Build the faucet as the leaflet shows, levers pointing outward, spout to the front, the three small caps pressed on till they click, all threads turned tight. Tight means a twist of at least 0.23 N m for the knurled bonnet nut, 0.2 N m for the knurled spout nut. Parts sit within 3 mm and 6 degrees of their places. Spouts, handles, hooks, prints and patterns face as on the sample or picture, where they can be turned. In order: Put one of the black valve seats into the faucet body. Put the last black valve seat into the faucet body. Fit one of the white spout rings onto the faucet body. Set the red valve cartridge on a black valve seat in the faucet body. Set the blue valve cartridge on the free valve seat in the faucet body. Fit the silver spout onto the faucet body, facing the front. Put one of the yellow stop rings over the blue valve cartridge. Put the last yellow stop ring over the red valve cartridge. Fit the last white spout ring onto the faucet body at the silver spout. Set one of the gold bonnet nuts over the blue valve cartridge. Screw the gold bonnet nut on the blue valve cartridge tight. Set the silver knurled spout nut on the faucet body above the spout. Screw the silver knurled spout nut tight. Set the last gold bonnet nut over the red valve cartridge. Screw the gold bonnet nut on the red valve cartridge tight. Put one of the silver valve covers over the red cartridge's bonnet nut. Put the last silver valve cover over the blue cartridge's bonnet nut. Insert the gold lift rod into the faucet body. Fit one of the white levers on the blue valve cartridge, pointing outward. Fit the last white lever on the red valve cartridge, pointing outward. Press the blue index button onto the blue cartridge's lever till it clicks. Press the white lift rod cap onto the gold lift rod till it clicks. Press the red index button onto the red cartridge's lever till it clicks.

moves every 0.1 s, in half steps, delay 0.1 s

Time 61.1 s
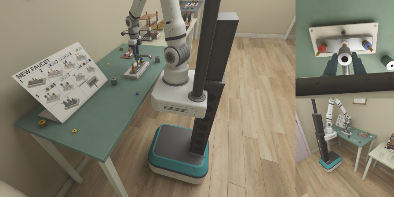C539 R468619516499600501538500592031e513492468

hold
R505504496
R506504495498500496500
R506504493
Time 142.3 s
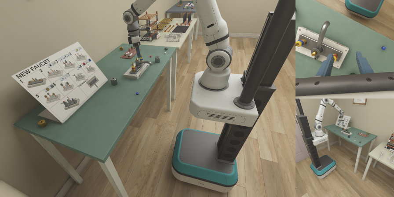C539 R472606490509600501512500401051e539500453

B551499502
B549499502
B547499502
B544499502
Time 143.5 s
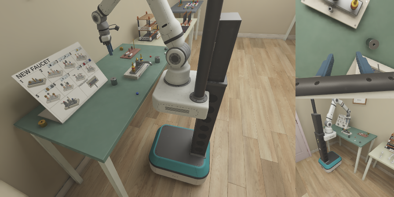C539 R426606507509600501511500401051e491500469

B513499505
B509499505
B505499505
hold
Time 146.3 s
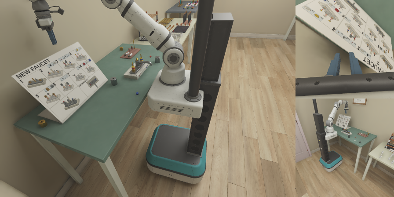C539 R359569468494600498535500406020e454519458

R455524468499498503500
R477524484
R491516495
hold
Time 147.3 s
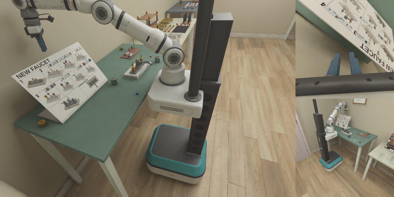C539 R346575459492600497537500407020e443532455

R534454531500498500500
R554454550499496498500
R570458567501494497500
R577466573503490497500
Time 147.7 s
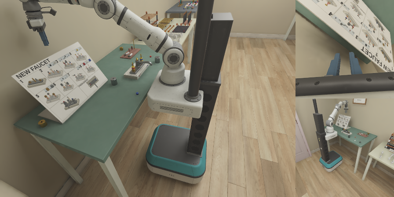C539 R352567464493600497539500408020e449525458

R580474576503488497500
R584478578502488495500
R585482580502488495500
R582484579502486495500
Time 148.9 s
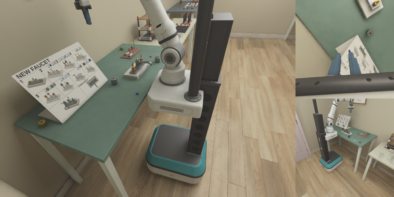C539 R402557513502600502565500424017e486499470

R583498581506482495500
R583498581506480495497
R582500579506480493500
R583502581506480493500
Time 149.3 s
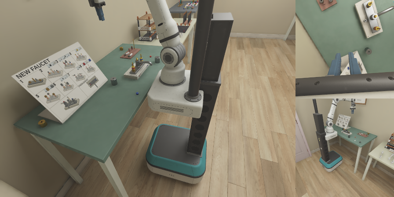C539 R419557530505600506574501433015e494497473

R583502581506482495500
R582500579507482497500
R582502579506482495500
R581504582506480495497
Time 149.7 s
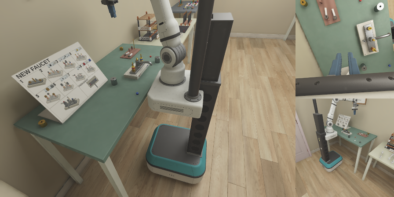C539 R436557546507599510583500444014e500495475

R581506582506480495500
R583508581509482496500
R582508579507482497500
R580508580507482497500
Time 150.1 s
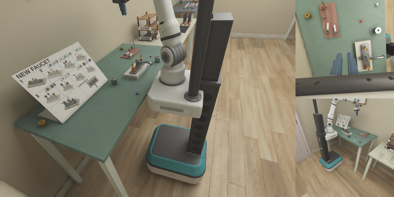C539 R453559563508598516590500456011e504495478

R579510583507484497500
R580512580507484497500
R580512580505484498500
R580514580505484498500
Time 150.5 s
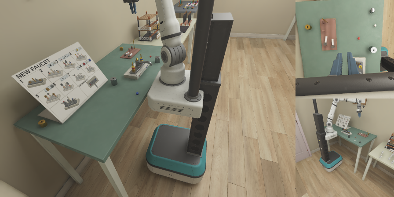C539 R468560578507598520594500466011e508496484

R580516580505486498500
R579520578505488498500
R579522578505488498500
R577526579505488498500
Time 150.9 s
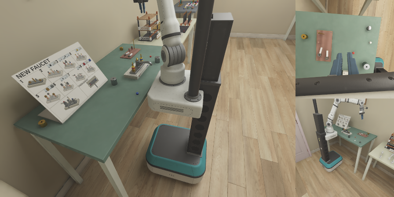C539 R486564596506597524597500477011e511499493

R577530577506490499500
R573536574504492500500
R567544566504494498500
R556550556
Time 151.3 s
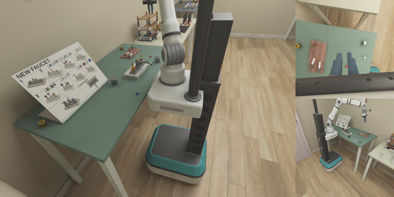C539 R502570612504596528599500485011e516505504

R535546534
R516536517
R504520505
hold
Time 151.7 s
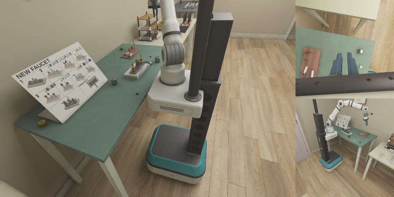C539 R510580620504596529599500486011e518509511

hold
R499498498
hold
hold
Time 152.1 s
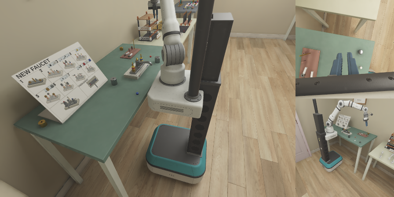C539 R510581620504596529599500486011e518510511

R509486500
R524476500500498500500
R556478499500494500500
R587494498500488500500
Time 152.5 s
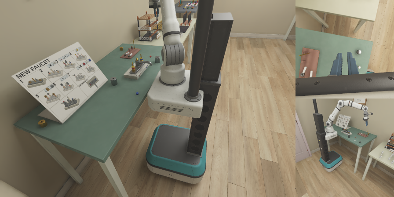C539 R513578620504596529599500487011e519509511

R607512498500482500500
R611526498500476500500
R608536497502472499500
R608542497502470499500
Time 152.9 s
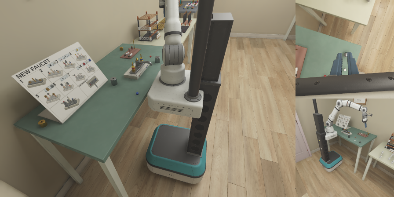C539 R535581620499596529600500501011e527509510

R607546498500470500500
R605550499500468500500
R603556500502466499500
R599560497502464499500
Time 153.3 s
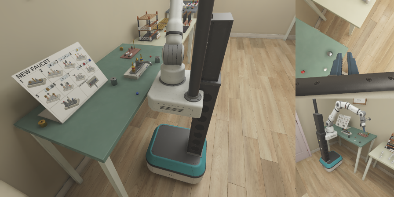C539 R557591619492595529597501523011e538512513

R598562498502464499500
R596566498502464499500
R591570498502464499500
R589574497500464500500
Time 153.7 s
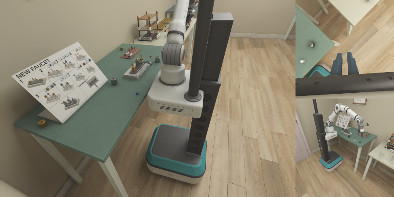C539 R577604619485595528588500547011e550520518

R584580497500464500500
R580586497502466499500
R573590497502468499500
R567594498500472500500
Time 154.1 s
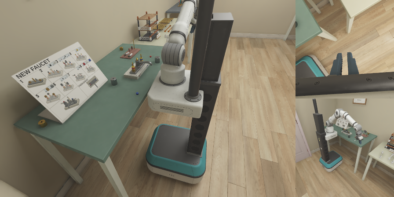C539 R594621618478595524574500567011e563533525

R561600499500474500500
R552604498502478499500
R537602499502482499500
R524596500500488500500
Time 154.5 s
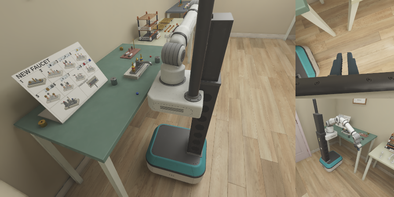C539 R604639618474595520562501578011e573552531

R513574501500494500500
R506548499
R502522499
hold
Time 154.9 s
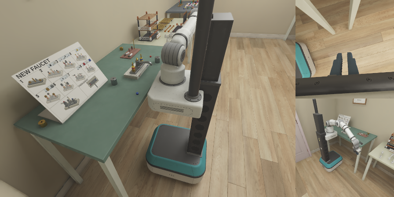C539 R608655617473594518557500582011e577564533

hold
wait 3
R500498500500500500540
R500498500500500500540
R500500500500500500540
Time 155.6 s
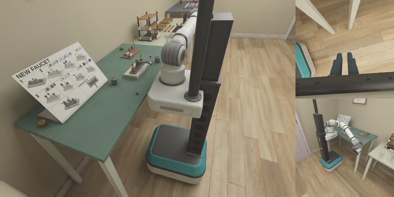C539 R608655617473594519557500582011e577565533

R498500501500500500540
R498500501500500500539
hold
hold
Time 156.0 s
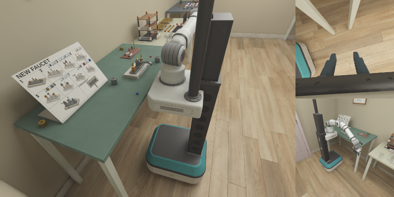C539 R608655617473594519557500582039e577565533

hold
hold
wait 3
R502500499
R504508498499504498500
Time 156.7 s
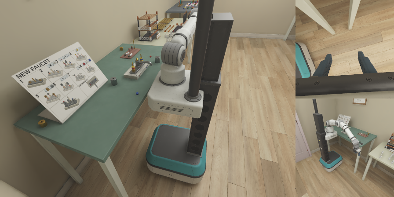C539 R608655617473594519557500582060e577565533

R505520498498510496500
R509536496498516495500
R512552492499522494500
R517566488499530492500
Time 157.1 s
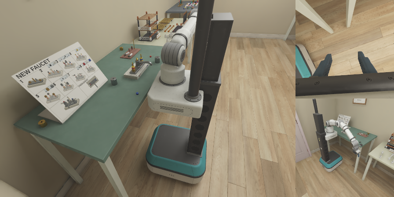C539 R609659617476595519562500578060e577565534

R519576483498536490500
R521584478499540487500
R522592470502544486500
R518594463504546485500
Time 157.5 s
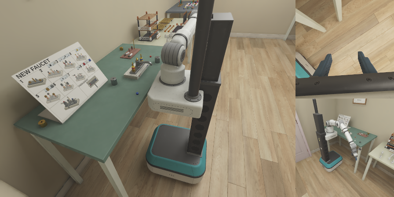C539 R613677613490597523581495558060e577567534

R518594457507548486500
R513592452509550487500
R508588446512550488500
R501582440517548488500
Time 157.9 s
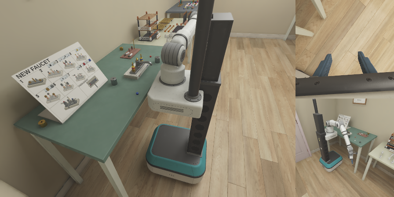C539 R616694605506596528594485531060e577570534

R493572437519546489500
R488560435523544492500
R482550436526540495500
R476540436529538496500
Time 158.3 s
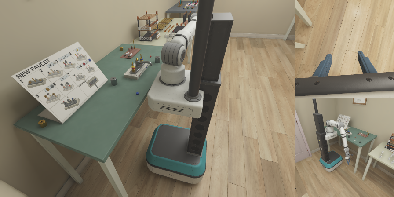C539 R615710591525590536597476492060e578573535

R470530439530534499500
R466518443529530502500
R465510446529526507500
R465504452529524507500
